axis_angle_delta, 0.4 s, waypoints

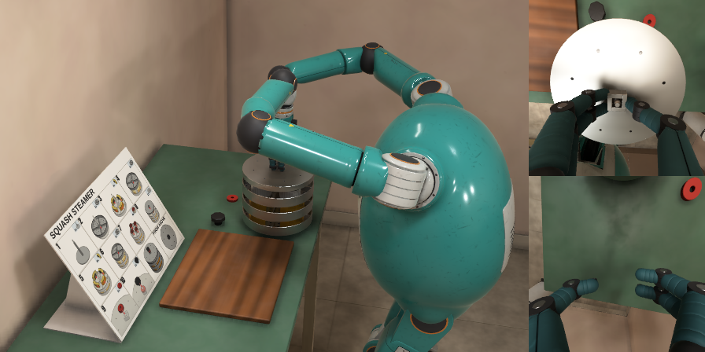R 485 -276 103, 1 1 -100, 89 45 1, 45, tips 0 -32 130, 12 31 131, -12 31 131. L 396 -45 185, 1 1 -100, 17 -99 -1, 20, tips 0 19 145, 12 -18 146, -12 -18 146. Base. Camera -160 1551 1097, 31 -82 -49, -93 -36 2

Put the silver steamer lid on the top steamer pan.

right position: -0.1 0.0 0.1; rotation: -0.65 -0.26 0.71 0.6; gripper: 4.6; thumb: 0.0 -0.1 0.0; index: 0.0 0.0 0.0; middle: 0.0 0.0 0.0
left position: 0.0 0.0 -1.8; rotation: -0.94 -0.33 0.02 0.5; gripper: 0.5; thumb: 0.0 -2.3 -1.0; index: 0.0 2.0 -0.8; middle: 0.0 2.1 -0.8
base: 0.0 0.0 0.0
